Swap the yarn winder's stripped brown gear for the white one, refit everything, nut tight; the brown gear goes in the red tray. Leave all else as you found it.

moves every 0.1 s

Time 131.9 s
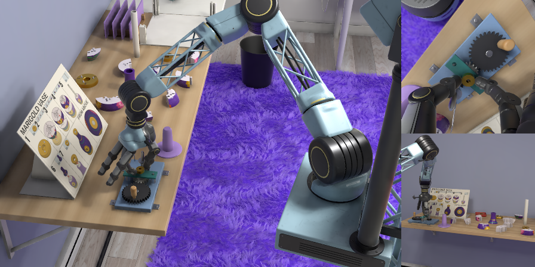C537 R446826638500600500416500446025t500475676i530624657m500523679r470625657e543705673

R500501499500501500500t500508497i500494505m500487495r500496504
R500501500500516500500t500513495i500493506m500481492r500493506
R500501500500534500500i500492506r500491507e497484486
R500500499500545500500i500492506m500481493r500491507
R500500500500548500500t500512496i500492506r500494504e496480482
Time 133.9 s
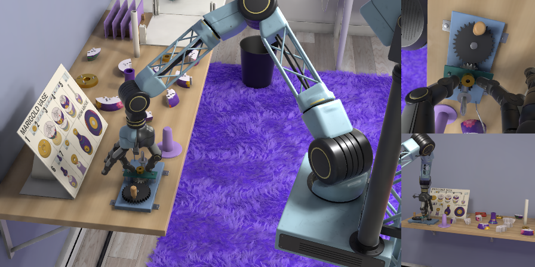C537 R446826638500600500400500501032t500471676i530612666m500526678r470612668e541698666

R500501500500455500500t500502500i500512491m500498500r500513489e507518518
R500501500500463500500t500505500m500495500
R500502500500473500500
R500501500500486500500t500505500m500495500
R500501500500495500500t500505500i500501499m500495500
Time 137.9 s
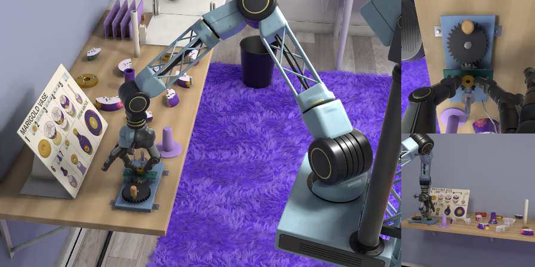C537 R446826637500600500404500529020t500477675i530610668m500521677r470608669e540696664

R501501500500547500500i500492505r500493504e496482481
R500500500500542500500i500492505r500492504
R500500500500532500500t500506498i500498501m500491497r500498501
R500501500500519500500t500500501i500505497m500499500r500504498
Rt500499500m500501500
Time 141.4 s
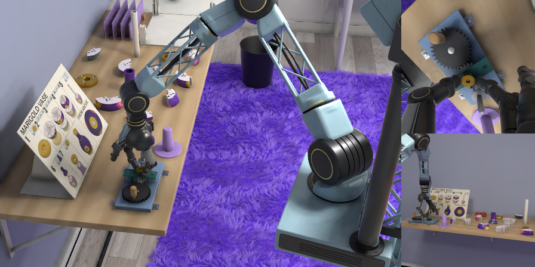C537 R446826638500600500426500568025t500475676i530603673m500523678r470604672e538690657

R500501500500457500500t500496500m500504500
R500502500500451500500t500497500e509518522
R500501500500450500500i500506496r500505497
R500501500500451500500t500499500i500513491r500512492e508519521
R500501500500452500500t500499500i500516488r500515489
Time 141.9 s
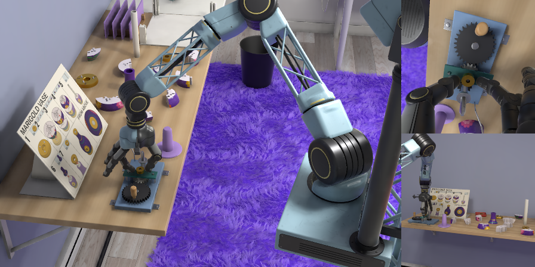C537 R446826638500600500401500489032t500472676i530611667m500527678r470612667e542699668

R500502500500457500500t500503500i500516488m500497500r500515488e506517517
R500501499500465500500t500505500m500495500
R500501500500476500500t500505500m500495500
R500501500500488500500t500505500i500501499m500495500
Rt500502499m500496499
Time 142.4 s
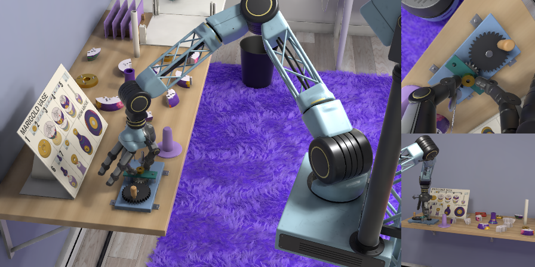C537 R446826638500600500416500446025t500475676i530624658m500523679r470624657e543705673

Rt500506498i500498502m500489496r500496504
R500501500500508500500t500511496i500495505m500483493r500493506
R500501500500525500500t500512495i500491507m500481492r500493506e498490491
R500501500500540500500t500513496i500492507m500481493r500492506
R500501500500547500500i500492506r500492506e496480483
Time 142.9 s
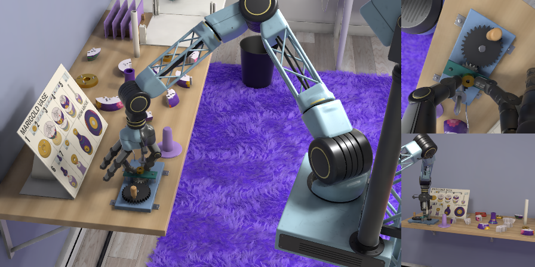C537 R446826638500600500402500482022t500476676i530615665m500522678r470616664e542702670

R500501500500548500500i500492506r500492506
R500501500500548500500i500495503r500492505e495481481
R500501500500549500500i500499500r500492505
R500501500500546500500r500492505e496483480
R500500500500541500500t500511496i500505497m500483494r500493504
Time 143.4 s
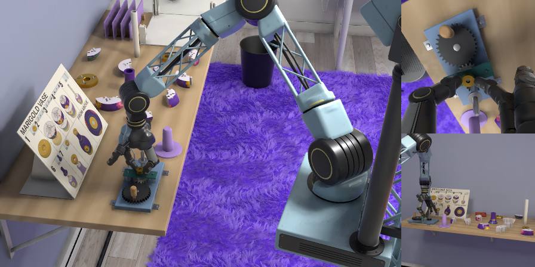C537 R446826638500600500416500555022t500476676i530603673m500522678r470604672e539693661

R500501500500529500500t500505499i500503498m500492498r500499500
R500501500500516500500t500500499i500502499m500500501r500505497e499493493
Rt500499500m500501500
R500501500500497500500i500499501
R500501499500482500500t500499500m500501499
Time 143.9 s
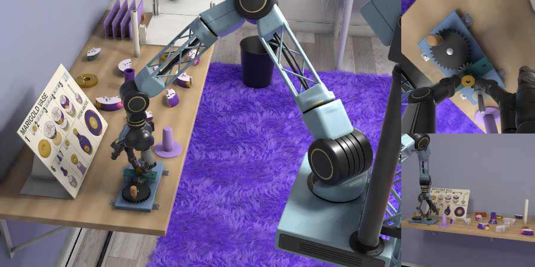C537 R446826637500600499432500573026t500474676i530605672m500524678r470607671e538690657

R500501500500465500500t500498500i500501500m500502500r500501499e507511515
R500502500500454500500t500496500m500503500r500501499
R500502501500450500500i500506496r500505497e509518522
R500501499500450500500i500513491r500511493
R500501500500452500500i500512491r500512491e508518521
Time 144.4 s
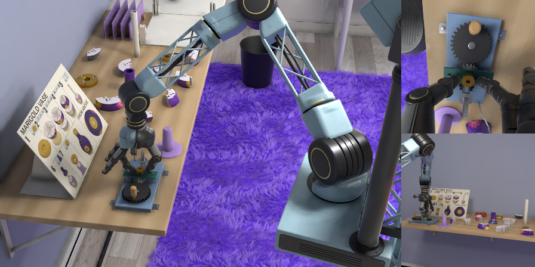C537 R446826637500600500400500501033t500471676i530614666m500527678r470616665e541698666

R500501500500453500500t500501500i500514489m500499500r500512490
R500501500500459500500t500505500m500495500e506516516
R500501500500467500500
R500502500500479500500t500505500m500495500r500504496
Rt500505500m500495500
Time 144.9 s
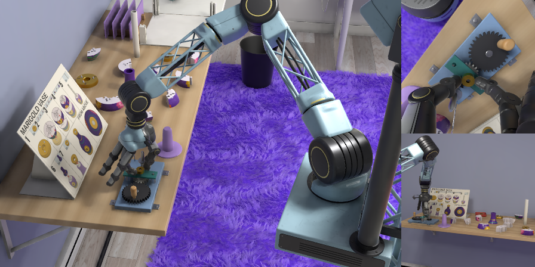C537 R446826638500600500416500446024t500475676i530623659m500523679r470621660e543705673

Rt500502499m500497499
Rt500506498i500499500m500490496r500501499
Rt500510496i500496504m500483493r500498502
R500501500500505500500t500512495i500493506m500481492r500495504
R500501500500522500500t500512496i500493505m500481493r500493505e500491493
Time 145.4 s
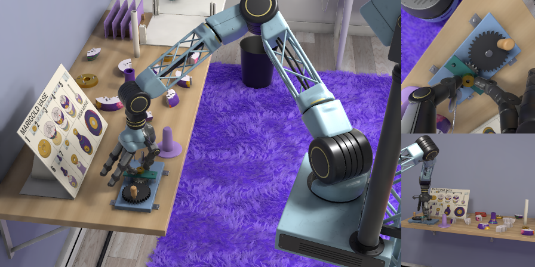C537 R446826638500600500413500451021t500477675i530617664m500521677r470616665e543705673

R500500500500538500500i500492505r500493505
R500500500500546500500i500493505r500493505e497480483
R500500500500547500500i500492505r500492505
R501500500500548500500t500512496i500492505e496480481
R500501500500549500500
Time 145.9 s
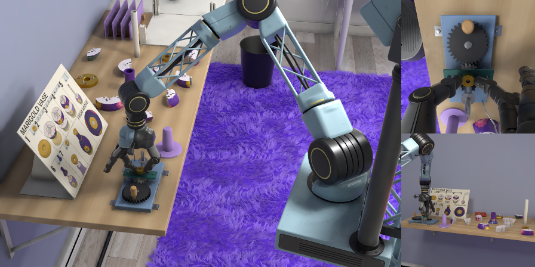C537 R446826638500600500404500529021t500477675i530604672m500521678r470605672e541697665

R500501500500547500500i500496502r500496502e496481481
R500500500500542500500
R500501500501532500500t500506498i500499500m500491497r500499501
R500500500501519500500t500499500i500502499m500499500r500502499e500492491
Rm500501500
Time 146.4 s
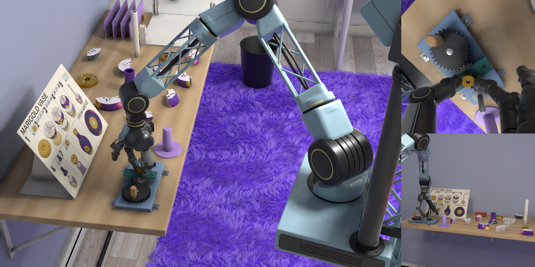C537 R446826637500600500435500576023t500476676i530602673m500522678r470603673e538690657

R501501501500498500500
R501501500500485500500t500499500m500501500
R500502499500468500500
R500502500499456500500t500496500m500504500e508515520
R500502500499451500500t500496499
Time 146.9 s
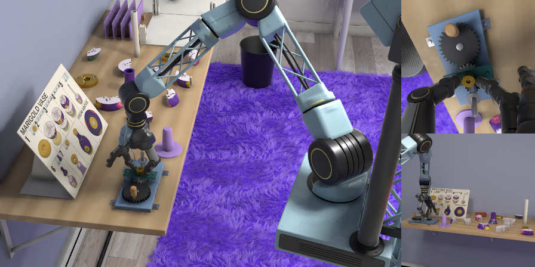C537 R446826637500600500408500539029t500473676i530603673m500525678r470604672e539694662

R500501501500450500500m500503499e509518522
R500501500500451500500t500499500i500510493m500501500r500510493
R499501499500452500500t500499501i500515490r500514490e507518519
R499501500500457500500t500502501i500519486m500497501r500518486
R500501500500465500500t500506500m500495500
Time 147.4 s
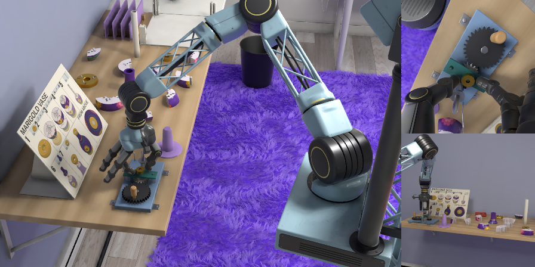C537 R446826638500600500409500459031t500472676i530620661m500526678r470620661e543703672

R500501500500477500500t500505500i500507494m500495500e504508508
R500501500500489500500t500505500m500494500
Rt500504500m500495500
Rt500502500m500496499
R500501500500511500500t500506498i500497502m500490496r500497503
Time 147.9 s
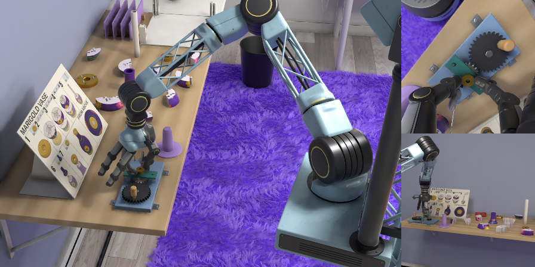C537 R446826638500600500415500447022t500476676i530624657m500521679r470624657e543706674

R500502500500528500500t500511496i500493506m500483493r500494505
R501501499500541500500t500512495i500493506m500481492r500492506e497482485
R501501500500546500500t500513496i500492506m500481493r500492506
R501501500500548500500i500492506r500492506e496481482
R500501499500549500500t500512496i500492506r500492505
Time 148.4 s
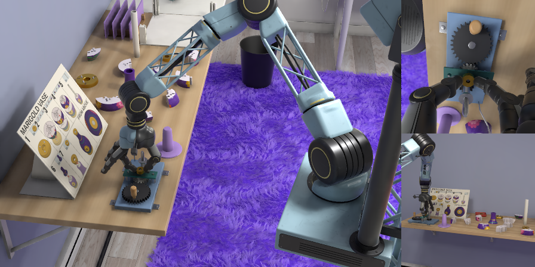C537 R446826637500600500402500517020t500477676i530613666m500521678r470613666e541698667

R500501500500549500500i500492505r500492505e495481480
R500501500500545500500i500492505r500492505
R500501500500540500500t500510497i500495503m500483494e496485482
R500501500500528500500t500504499i500501499m500493498r500500499
R500501500500515500500t500499500i500505497m500500501r500505497
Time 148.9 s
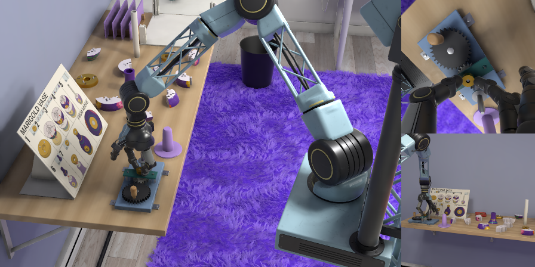C537 R446826638500600499433500575021t500477676i530606671m500521678r470605670e538691658

R500501500500504500500m500501500r500505497
R500501500500496500500
R500502500500480500500t500499499m500501499e504506509
R500502500500463500500t500498500m500502500
R500502500500453500500t500494500i500503498m500505500r500504498e508516521
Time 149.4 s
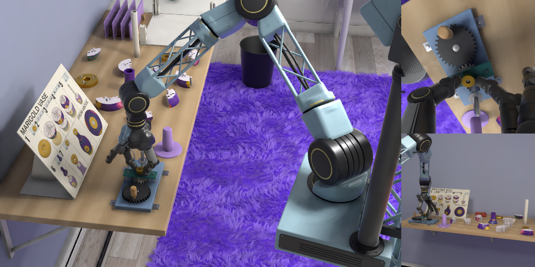C537 R446827638500600500413500549027t500474676i530610669m500524678r470609668e539693661

R500501500500451500500t500494500i500509494m500505500r500510494
R500501500500451500500i500511491m500503500r500511493e509518521
R500501500500451500500t500499500i500510492r500509493
R500501500500453500500t500501500i500507494m500498500r500506494e507518519
R500501500500460500500t500505500i500504496m500495500r500504496
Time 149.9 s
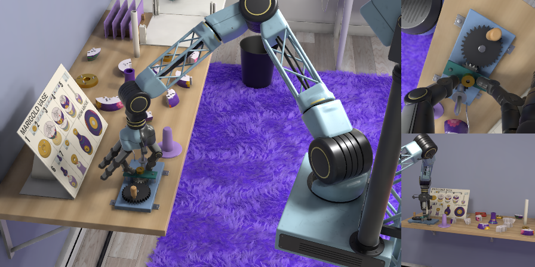C537 R446826637500600500405500467033t500470676i530623658m500527678r470621660e542702671

R500501500500468500500t500508500m500494500
R500501500500481500500t500505500m500494499
R500501499500492500500t500505500m500494499
Rt500501500m500496499
Rt500506498i500497503m500490496r500502498
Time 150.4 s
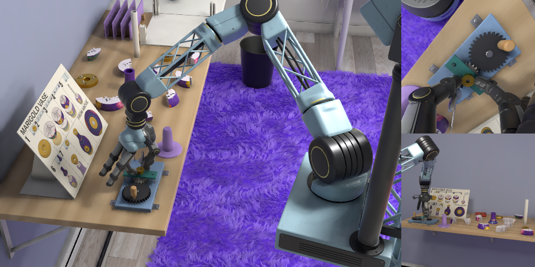C537 R446826637500600500416500446024t500475676i530624657m500522678r470620661e543705674

Rt500510496i500494505m500483493r500498502
R500501500500507500500t500512496i500492506m500481493r500494505e501499499
R500501500500524500500t500512496i500492506m500481493r500493505
R500501500500539500500i500492506r500493505e498484487
R500501500500546500500i500492505r500495504
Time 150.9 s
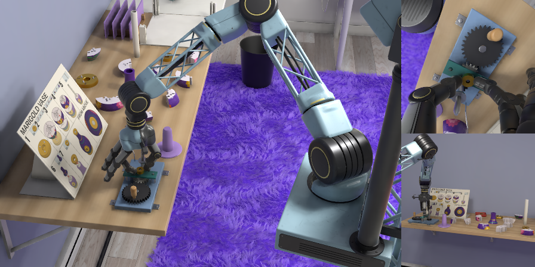C537 R446826637500600500404500472021t500477675i530614665m500521677r470612667e542703671

R501501500500548500500i500492505r500493504e496480482
R501500500500548500500i500492505
R501501500500549500500i500493504r500495503e496480480
R500501500500547500500i500493504r500494503
R500501500500542500500t500510496i500494503m500482494e496484482
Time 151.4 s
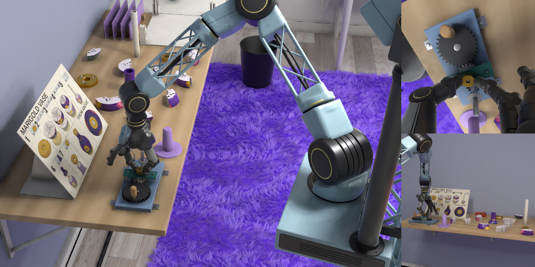C537 R446826637500600500420500560021t500477675i530602672m500521678r470602673e539693661

R500501500500530500500t500505498i500499501m500491497r500499501
R501501500500517500500t500499500i500504498m500499500r500504498
Rm500501500
R500501500501498500500
R500501500500484500500t500499500m500500499e504505507
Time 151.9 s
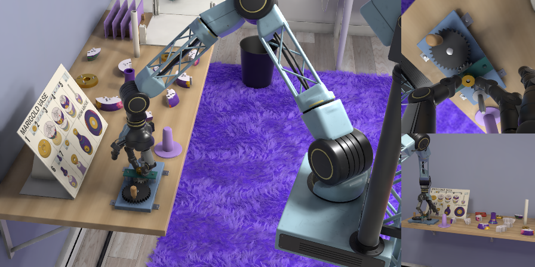C537 R446826637500600500432500574025t500475676i530604671m500523678r470605672e538690658

R500501500500466500500t500498500m500501500
R500502501500454500500t500496500m500504500e509516521
R500501500500451500500
R500501499500451500500i500508495r500508495e508518522
R500501500500451500500i500513492r500514491
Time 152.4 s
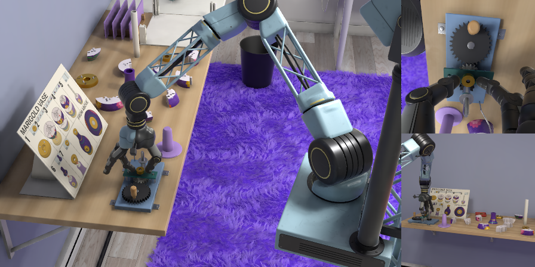C537 R446826637500600500400500503032t500472676i530609669m500527678r470609669e541698667

R500502500500452500500i500519487r500518486e507519519
R500502500500458500500t500504500m500496500
R500501500500466500500m500495500
R500500500500478500500t500504500m500495500
Rt500504500m500495500
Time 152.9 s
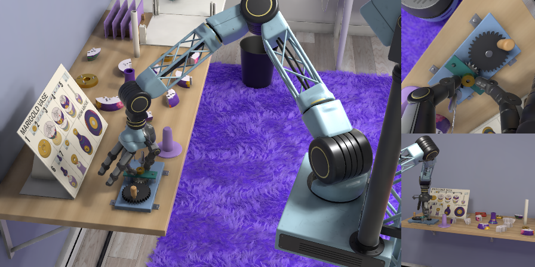C537 R446826638499600500415500448026t500474676i530624657m500524678r470624657e543706674

Rt500502500m500496499
Rt500506498i500496503m500489496r500495504
R500502500500512500500t500511496i500493506m500482493r500493506e500497498
R500501500500529500500t500512496i500493506m500481493r500492506
R500501500500542500500t500512496i500492506m500481493r500492506
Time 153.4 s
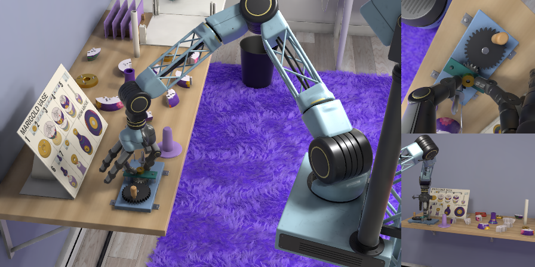C537 R446826638500600500405500469022t500476675i530618663m500522678r470617663e543704673

R500501500500547500500i500492506r500492506e496480482
R500501500500548500500i500492506r500492505
R500501500500548500500i500492505r500492505e496481482
R500501500500548500500i500492505r500492505
R501501500500545500500i500494504r500492505e496483481
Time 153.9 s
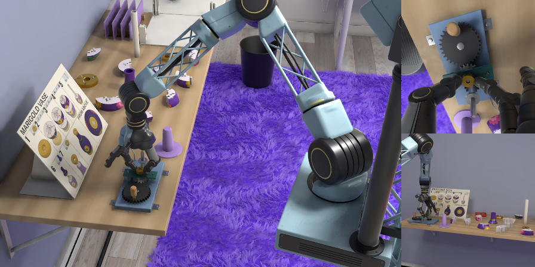C537 R446827638500600500414500551022t500476675i530605671m500522678r470605671e540695663

R501501500500539500500t500510497i500496503m500485495
R500501500500527500500t500504499i500500499m500494498r500501499
R500501500500514500500t500499500i500503498m500499500r500505497
R500501500500503500500m500501500
R500501500500495500500t500499500
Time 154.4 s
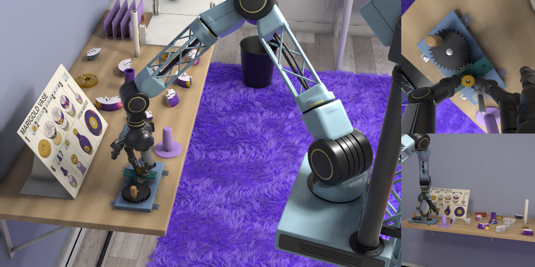C537 R446826637500600500434500575026t500475676i530607671m500524678r470606670e538691658

R500501500500479500500t500499500m500501500e505507511
R500502500500462500500t500497500m500502500
R500502500500452500500t500496500m500503500e508517522
R500501500500450500500t500497500i500506496r500507496
R500501500500451500500i500511492r500512492e508518521
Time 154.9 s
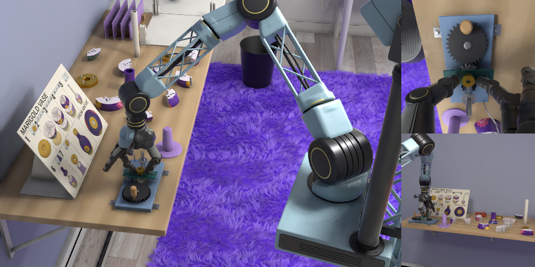C537 R446826637500600500401500515032t500471676i530610669m500527678r470610668e541697666

R500501500500452500500i500511492r500513491
R500501500500453500500t500501500i500512490m500498500r500512490e507518518
R500501500500460500500t500505500m500495500
R500502500500469500500m500495500
R500501500500482500500t500505500m500494500r500502499
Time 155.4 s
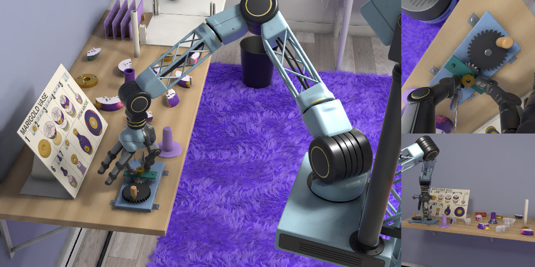C537 R446827638500600500414500448025t500475676i530624658m500523678r470624657e543706674

Rt500505500i500501499m500499500
R500501500t500502499m500496498r500499501
Rt500506498i500496504m500488496r500495504
Rt500511496i500493506m500481493r500493506
R500501500500508500500t500512495i500493506m500480492r500492506e501497498
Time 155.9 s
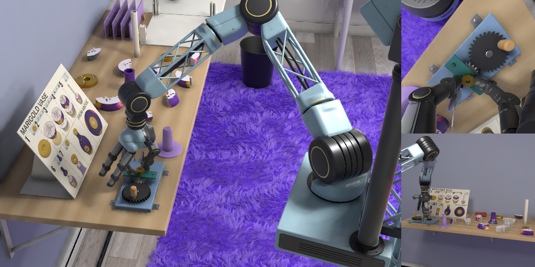C537 R446827638500600500415500447022t500476676i530620661m500521678r470620661e543706674

R500501500500525500500t500513496i500492506r500492506
R500501500500540500500t500512496i500492506m500481493r500492506e497483486
R500500500500547500500i500492506r500492505
R501501500500548500500i500492505r500492505e497480483
R501500500500548500500i500492505r500492505
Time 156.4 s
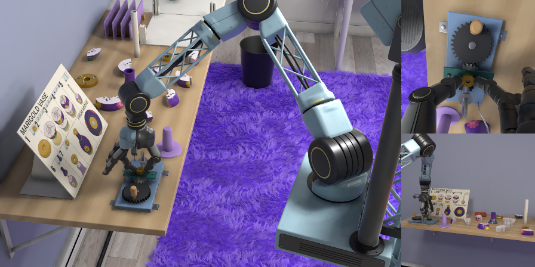C537 R446827638500600500401500516021t500477675i530607670m500521678r470607670e541699668

R500501500500549500500i500493504r500492505e496481480
R500501500500546500500i500493504r500492505
R500501500500541500500t500511497m500483494r500494503e496484482
R500501500500529500500t500505499i500501500m500492498r500499500
R500501500500516500500t500499500i500504498m500499500r500505497
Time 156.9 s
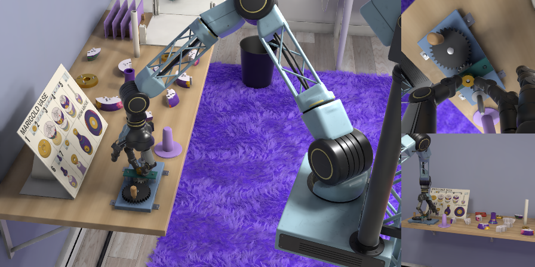C537 R446827638500600500433500574022t500476676i530602673m500521678r470599674e538691659

Rm500501500
R501501500500497500500
R501501500500482500500t500499499m500501499e505505509
R500501500500465500500t500498500m500502500
R500502500500454500500t500496500m500504500e508517521
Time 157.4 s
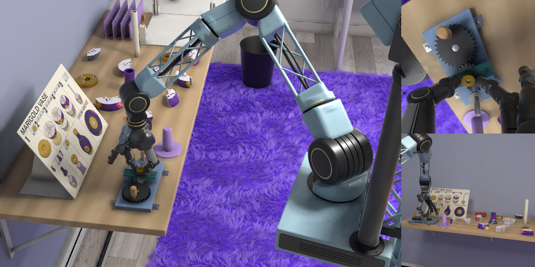C537 R446827638500600500414500551027t500474676i530605672m500524678r470604672e539693661

R500501500500450500500
R500501500500450500500i500506496r500506497e508519520
R499501500500451500500i500512492r500513492
R500502500500453500500t500501500i500519486m500499500r500519486e506518518
R500501500500459500500t500504500m500495500
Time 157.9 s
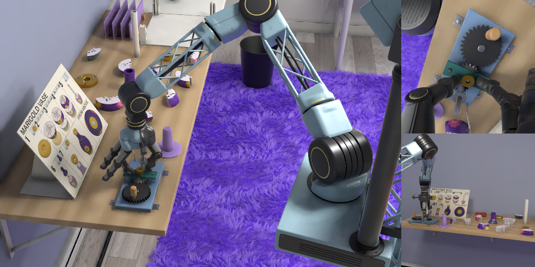C537 R446827637500600500405500469032t500472676i530620661m500527678r470619662e542703671

R500501500500467500500t500505500m500494500
R500501500500480500500t500505500m500494500e503508506
R500501499500491500500t500505500m500494500
Rt500501500m500498499
R500501500500501500500t500505498i500500499m500491496r500497502
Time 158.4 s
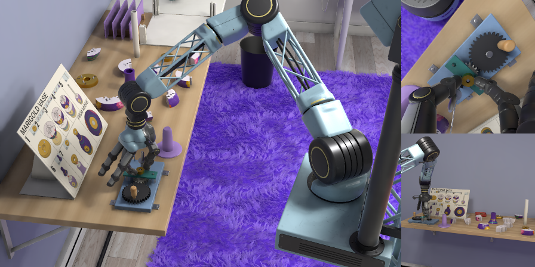C537 R446826637500600500416500446023t500476676i530623659m500522679r470624657e544707675

R500502500500514500500t500509496i500496503m500484493r500493506
R500501500500531500500t500512495i500493506m500481492r500492506e497486489
R500501500500543500500t500511496i500493505m500481493r500492506
R500501500500547500500i500495504r500492506e496480483
R500500500500548500500i500496503r500492505
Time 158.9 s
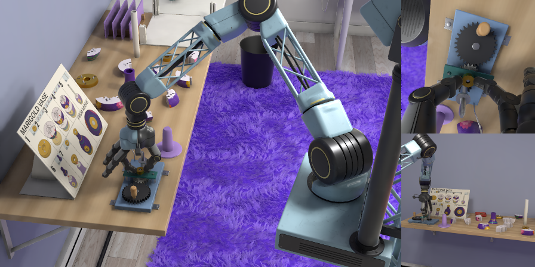C537 R446827637500600500400500504020t500477675i530612668m500520678r470612666e542701669

R500500500500549500500i500494504r500492505e496480480
R501501500500549500500i500497502r500492505
R501501500500545500500r500492505e496482481
R501500500500538500500t500508497i500499500m500486495r500495503
R501501500500525500500t500503499i500499500m500495498r500501499
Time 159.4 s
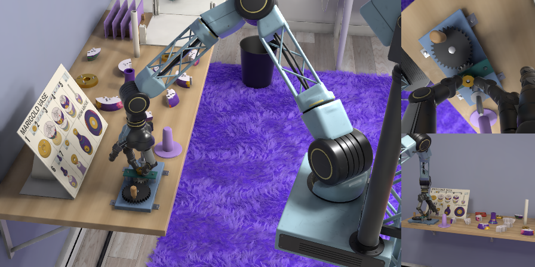C537 R446827638500600499431500572021t500477675i530607671m500521678r470602673e539692660

R500501500500512500500t500499500i500501500m500499500r500505497
R500501500500502500500m500501500r500505497
R500501500500493500500t500499500e503502504
R501501500500477500500t500499500m500501500
R500501500500461500500t500497500m500502500e507513518
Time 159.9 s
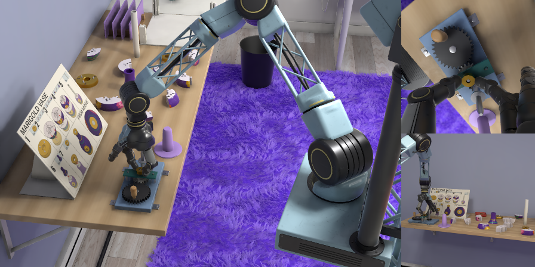C537 R446827638500600500421500561025t500475675i530608670m500523678r470607670e539692660

R500501500500452500500t500496500m500503499
R500501500500450500500m500503499e508518521
R500501500500451500500t500499500
R499501500500452500500t500499500i500508494m500502500r500509494e507519519
R499501500500454500500t500501501i500517487m500500501r500518487
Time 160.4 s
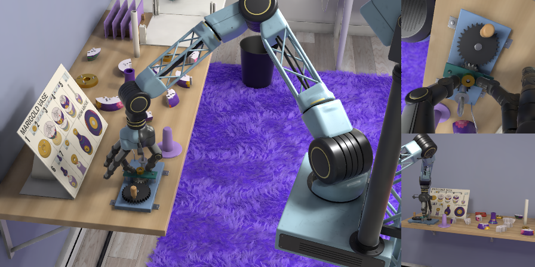C537 R446826637500600500402500480032t500472675i530612667m500527677r470612667e542702670

R500502500500461500500t500504501m500496501e505516514
R500501500500470500500
R500501500500483500500t500506500m500495500
Rt500506500m500494500
Rt500503499m500496499
